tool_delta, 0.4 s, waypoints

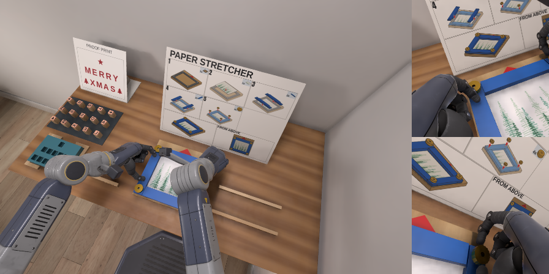R 32 636 225, 0 100 0, 56 0 83, 14, tips 10 27 106, 26 67 108, 7 45 70, -10 41 62, -22 41 56. L -167 623 219, 41 90 -14, -31 0 -95, 48, tips 16 -4 123, 15 -89 124, 7 -43 74, -10 -40 66, -21 -39 59. Base. Camera 1470, 3 88 47, 100 -4 0

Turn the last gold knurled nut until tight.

R500501500500500500486t499510499i501489498m500500500r500500499l500500500 L497504511498500500502t495503500i500500500m500500500r500500500l500501500 B500500500
